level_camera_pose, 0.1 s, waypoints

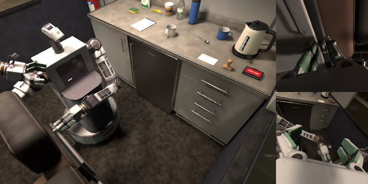R -503 549 596, 83 51 22, 29 -4 -96, 112. L -497 812 451, -68 -1 -74, 1 -100 0, 27. Camera 1723, -5 76 64, 100 7 0
R374637399583551522529496404112 L376703363432499426501400500027

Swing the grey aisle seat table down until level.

R374637399583552522528496404112 L380703367
